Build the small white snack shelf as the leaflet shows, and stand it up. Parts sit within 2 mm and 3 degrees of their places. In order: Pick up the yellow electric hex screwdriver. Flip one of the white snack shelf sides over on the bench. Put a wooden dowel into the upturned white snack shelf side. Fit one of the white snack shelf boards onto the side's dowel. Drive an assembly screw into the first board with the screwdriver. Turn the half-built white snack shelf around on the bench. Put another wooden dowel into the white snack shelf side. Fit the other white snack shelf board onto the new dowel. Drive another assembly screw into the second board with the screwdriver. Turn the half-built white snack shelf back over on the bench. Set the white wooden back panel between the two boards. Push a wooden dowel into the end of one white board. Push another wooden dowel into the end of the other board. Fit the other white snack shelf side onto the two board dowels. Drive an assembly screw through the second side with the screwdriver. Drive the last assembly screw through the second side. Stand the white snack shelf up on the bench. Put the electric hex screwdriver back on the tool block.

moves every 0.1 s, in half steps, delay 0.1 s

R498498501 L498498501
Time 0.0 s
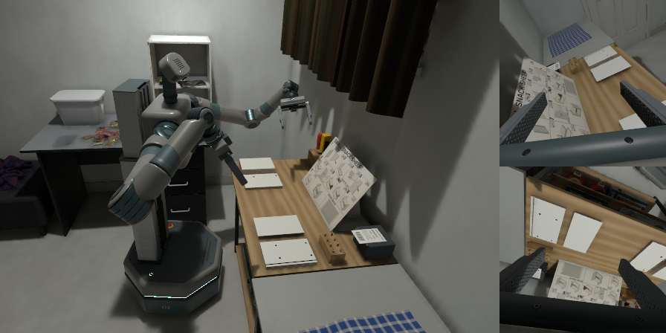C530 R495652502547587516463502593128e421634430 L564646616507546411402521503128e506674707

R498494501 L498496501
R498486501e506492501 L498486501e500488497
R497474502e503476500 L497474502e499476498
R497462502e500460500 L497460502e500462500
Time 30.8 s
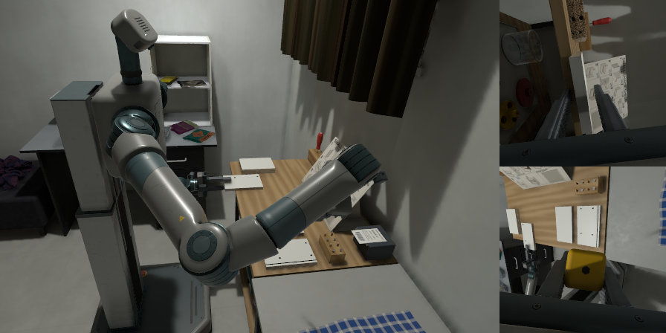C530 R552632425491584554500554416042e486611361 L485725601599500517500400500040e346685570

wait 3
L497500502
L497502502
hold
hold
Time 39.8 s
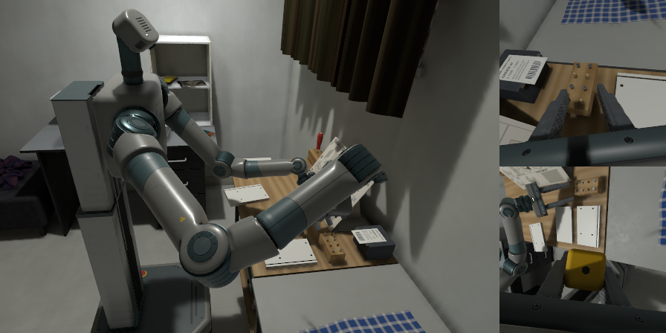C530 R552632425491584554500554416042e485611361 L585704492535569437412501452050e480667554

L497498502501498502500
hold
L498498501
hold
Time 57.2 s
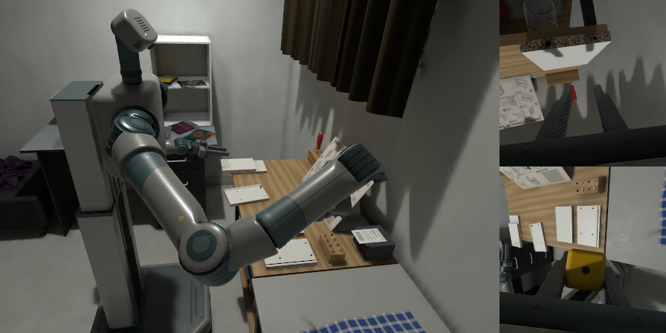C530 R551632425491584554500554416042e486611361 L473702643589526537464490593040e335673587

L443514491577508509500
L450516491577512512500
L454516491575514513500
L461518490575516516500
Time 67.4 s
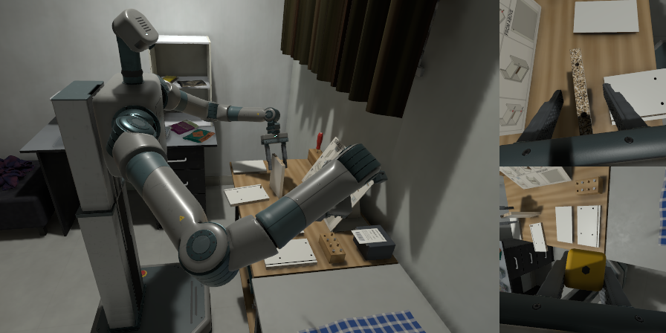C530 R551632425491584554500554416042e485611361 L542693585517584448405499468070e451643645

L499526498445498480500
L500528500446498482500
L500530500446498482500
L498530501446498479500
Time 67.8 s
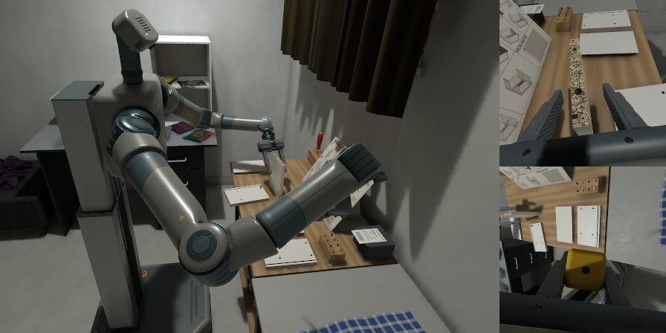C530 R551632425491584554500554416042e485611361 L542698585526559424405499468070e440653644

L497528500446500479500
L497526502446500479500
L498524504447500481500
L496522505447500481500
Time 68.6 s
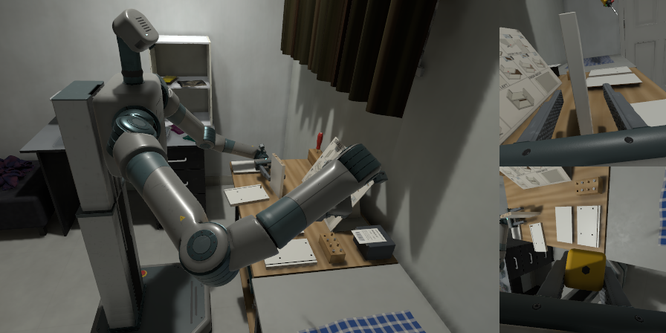C530 R552632425491584554500554416042e485611361 L542707586533501406406500467070e447670623

hold
hold
hold
hold
L497496500
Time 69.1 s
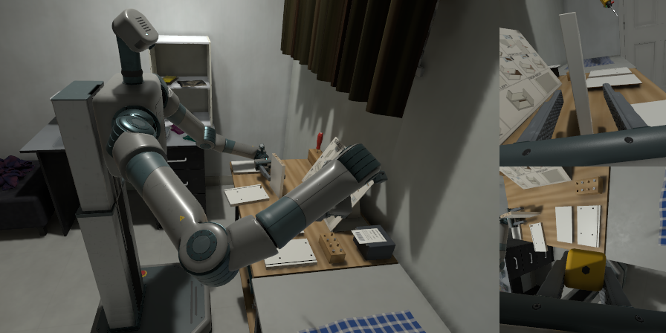C530 R552632425491584554500554416042e485611361 L542706586533501405405500467070e448670622

hold
hold
hold
L497498500499500498460
L497498500499500498460
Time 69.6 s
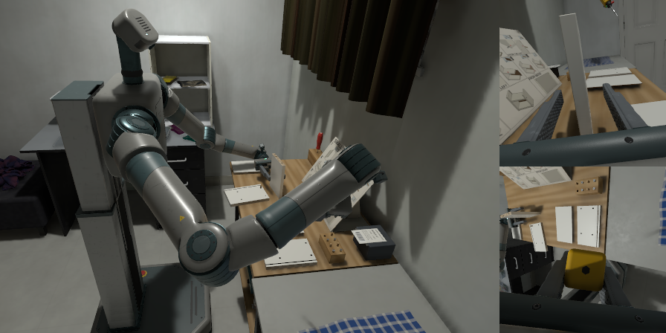C530 R551632425491584554500554416042e485611361 L542706586533501405405500467070e447670622

L497498500500500500460
L498496501500500500464
hold
hold
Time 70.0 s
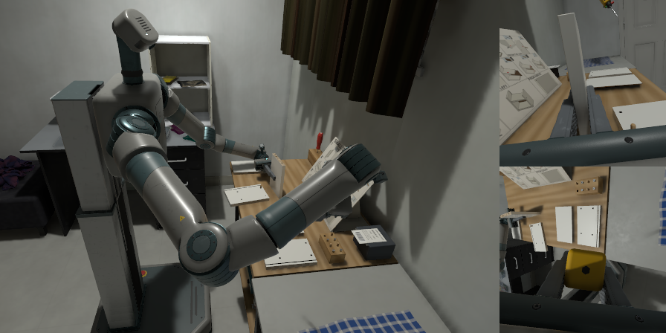C530 R552632425491584554500554416042e485611361 L542706586533501405405500467015e447671622

hold
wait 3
L497486500
L496458501498500504500
L493436500494500516500
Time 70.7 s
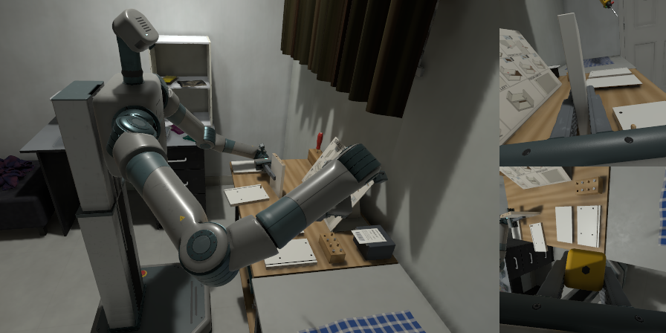C530 R552632425491584554500554416042e485611361 L542705586532501405405500468016e447670623

L489434498486500539500
L483446497478498559500
L482456495473498570500
L482464495473500576500
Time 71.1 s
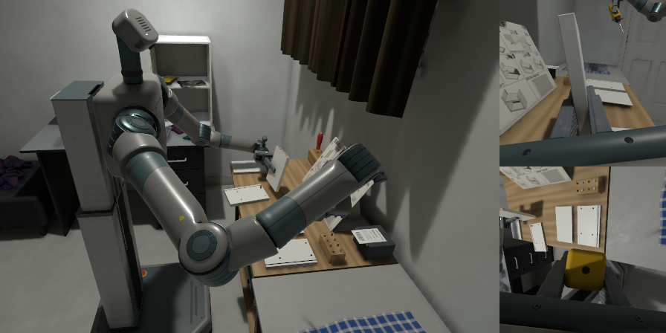C530 R551632425491584554500554416042e485611361 L541695585533501406409472468016e440669629

L483466497473500576500
L482472495473500576500
L482476495474500574500
L480480497473500573500
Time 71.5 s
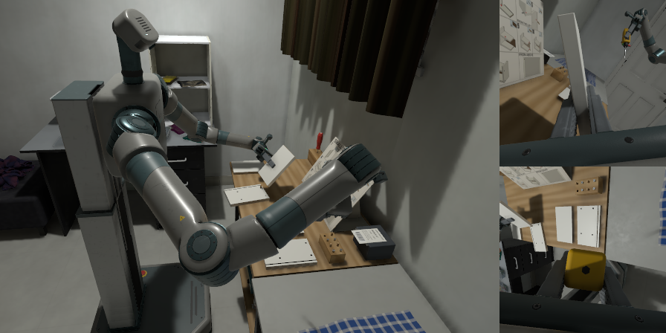C530 R552632425491584554500554416042e485611361 L538690584532501405433429476016e435667634

L482482495471500574500
L482484495473500576500
L482486495474500574500
L482488498474500574500
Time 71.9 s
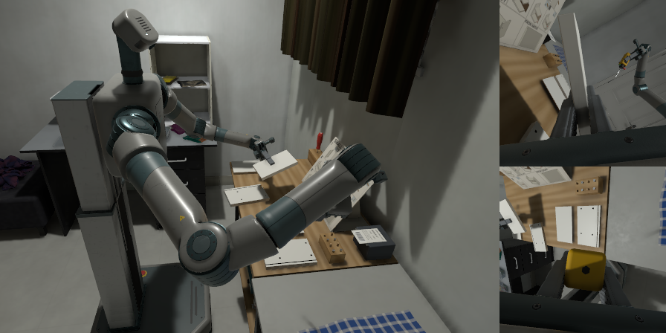C530 R552632425491584554500554416042e485611361 L535687584532500405474404491016e432664638

L483490497474500574500
L482492495474500574500
L482492495474500574500
L482494495474500574500
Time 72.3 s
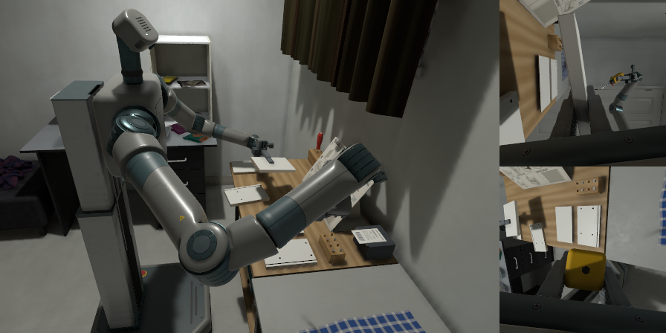C530 R551632425491584554500554416042e485611361 L532686583532501405520402506016e430660643

L482492495473500573500
L482492495473500573500
L482492495474500574500
L483492497474500574500
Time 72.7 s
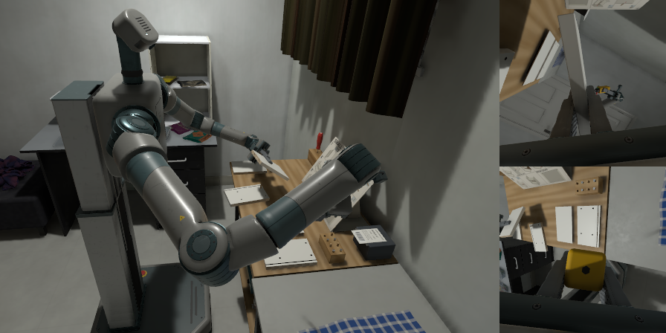C530 R551632425491584554500554416042e485611361 L529685582532500405566429523016e427655647

L482492495474500574500
L482492495474500574500
L482490495474500574500
L485496496475500569500
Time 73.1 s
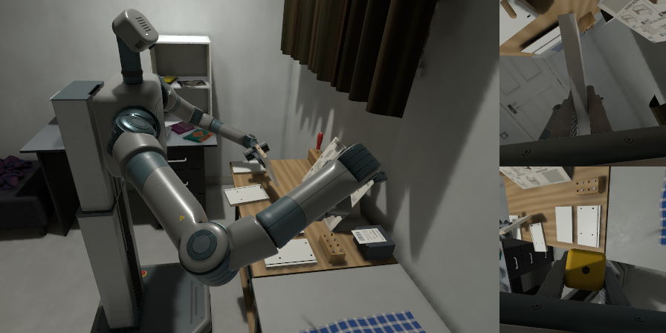C530 R551632425491584554500554416042e485611361 L527684581532500405589465530016e426652650

L486520498481500553500
L489536498485500535500
L494530499493500517500
L497512500
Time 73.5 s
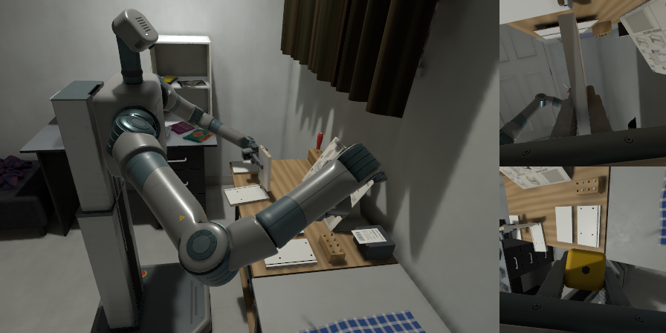C530 R551632425491584554500554416042e485611361 L525688581533499406594498533016e426650651

hold
L497498500500500500500
hold
L497500500
L497502500
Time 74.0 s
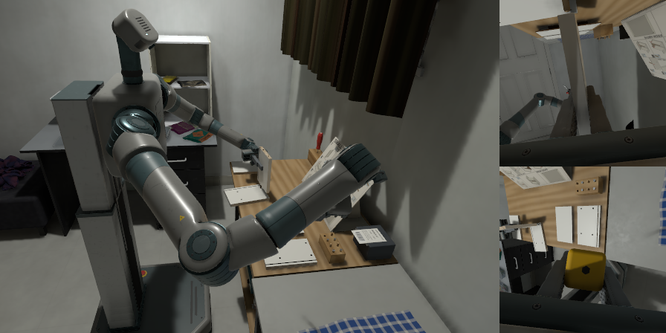C530 R551632425491584554500554416042e485611361 L525689580533500405595499533016e427651650

L498506497498500501500
L498508497
hold
L496502498
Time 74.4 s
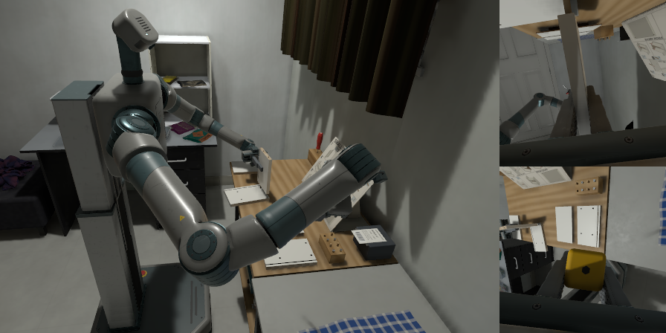C530 R552632425491584554500554416042e485611361 L525691580533499406594500533016e427652649

L497502500
L497506500
L497510500
L497510500
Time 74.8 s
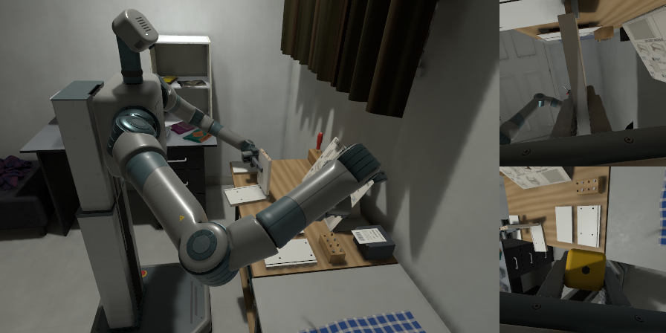C530 R551632425491584554500554416042e485611361 L525692580533499405595500533016e427653649

L497510500
L497510500
L497514500
L498514501
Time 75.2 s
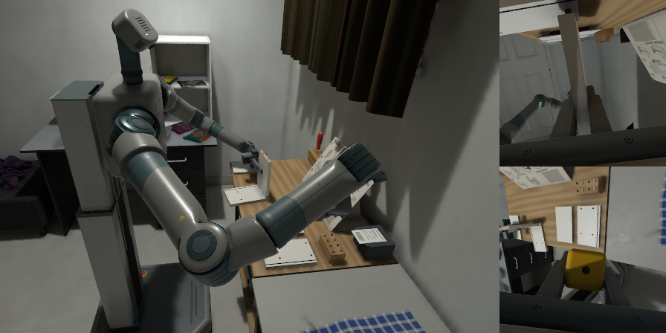C530 R551632425491584554500554416042e485611361 L525694580533499405595500533016e428654648

L498516501
L498518501
L497520500
L497522500
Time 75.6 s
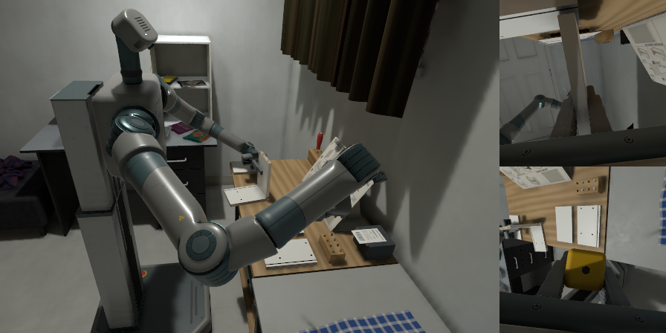C530 R551632425491584554500554416042e485611361 L525696580533499405595500533016e429655647

L497522500
L497524500
L497526500
L497528500
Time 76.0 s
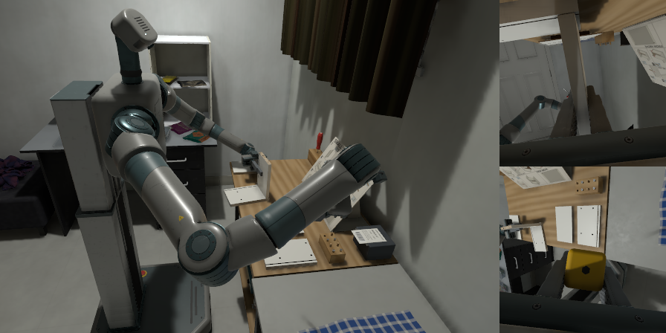C530 R551632425491584554500554416042e485611361 L525697580533499405595500533016e429655647

L498532501
L497538502
L500500503
hold
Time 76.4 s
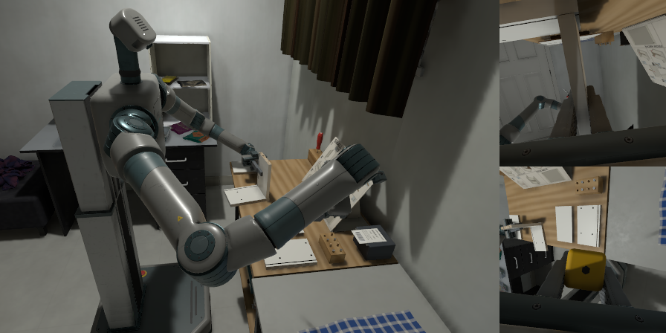C530 R551632425492584554500554416042e486611361 L525697580533499406594500533016e430656646

L498500501
hold
hold
hold
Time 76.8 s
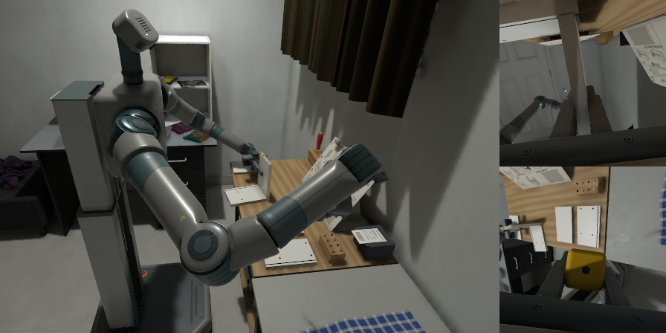C530 R552632425491584554500554416042e486611361 L526697580533499406594500533016e429655647

L494500499
hold
hold
L496476501500500497500
L496448501503500490500
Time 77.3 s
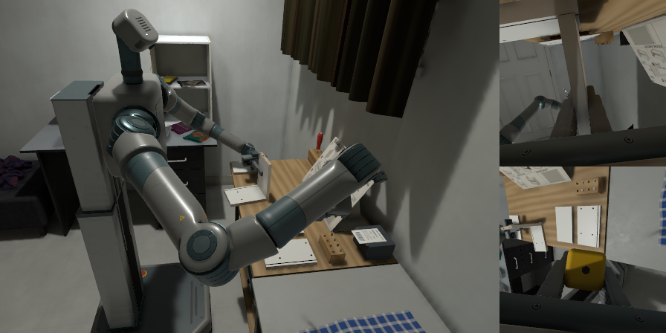C530 R552632425491584554500554416042e485611361 L525697580533499406594500533016e429655647

L496414501508500473500
L496396501515502455500
L493396500519502443500
L493404500519502437500
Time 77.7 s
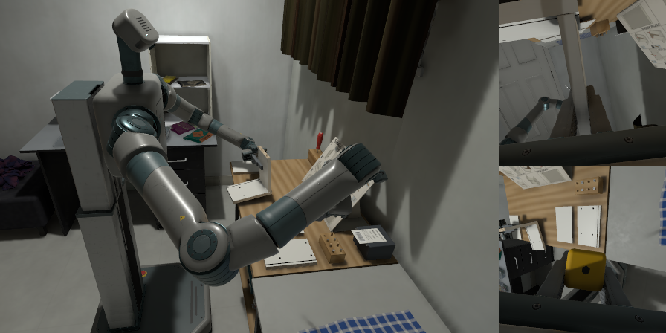C530 R551632425491584554500554416042e485611361 L525685580533500405593484532016e425650651

L492422499520500435500
L493436497518500436500
L493452500518500436500
L493464500519502437500
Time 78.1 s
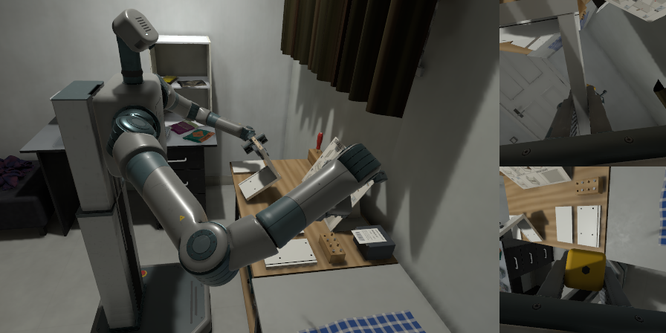C530 R552632425491584554500554416042e485611361 L524671580533500405579444527016e421646655

L493478500521502436500
L492490499521500436500
L492500499520500435500
L492510499520500435500
